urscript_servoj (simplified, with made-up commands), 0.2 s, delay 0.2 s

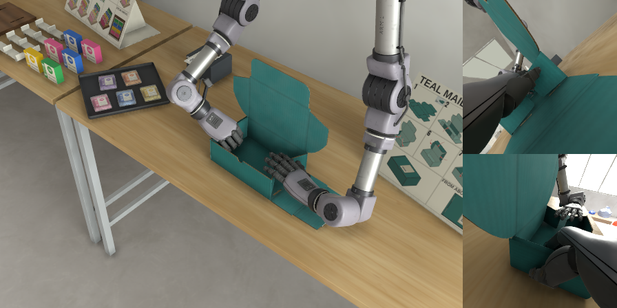R joints -15 4 73 -137 89 82, 149 -102 846, -43 2 -90, -6 100 6, 5, tips 19 37 125, 21 56 125, 5 56 125, -11 55 121, -32 65 109. L joints -6 11 34 -98 88 18, 175 131 812, 2 -60 -80, 22 78 -59, 30, tips 56 -104 74, 30 -143 96, 5 -154 102, -20 -145 98, -44 -122 85. Torso joints 681. Base. Camera 1031 789 1915, -52 -53 -67, -72 70 0
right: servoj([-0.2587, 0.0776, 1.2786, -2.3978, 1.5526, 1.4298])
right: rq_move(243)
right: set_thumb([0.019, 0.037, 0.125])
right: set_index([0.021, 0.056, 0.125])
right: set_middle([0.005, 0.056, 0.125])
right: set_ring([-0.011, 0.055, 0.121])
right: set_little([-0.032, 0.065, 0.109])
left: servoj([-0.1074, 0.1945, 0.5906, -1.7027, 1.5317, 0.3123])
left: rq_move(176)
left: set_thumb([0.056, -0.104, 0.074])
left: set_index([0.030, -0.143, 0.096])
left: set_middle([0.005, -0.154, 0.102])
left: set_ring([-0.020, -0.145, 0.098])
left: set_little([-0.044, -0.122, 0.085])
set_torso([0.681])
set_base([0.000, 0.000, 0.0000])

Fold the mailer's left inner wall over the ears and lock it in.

right: servoj([-0.2106, 0.0781, 1.1416, -2.3972, 1.5560, 1.4426])
right: rq_move(255)
right: set_thumb([0.017, 0.052, 0.119])
right: set_index([0.021, 0.052, 0.123])
right: set_middle([0.005, 0.054, 0.124])
right: set_ring([-0.012, 0.053, 0.121])
left: servoj([-0.1255, 0.1895, 0.5924, -1.7194, 1.4827, 0.3081])
left: rq_move(217)
left: set_thumb([0.051, -0.105, 0.075])
left: set_index([0.027, -0.130, 0.110])
left: set_middle([0.005, -0.153, 0.101])
left: set_ring([-0.020, -0.144, 0.098])
left: set_little([-0.041, -0.114, 0.094])
set_torso([0.677])
set_base([0.000, 0.000, 0.0001])
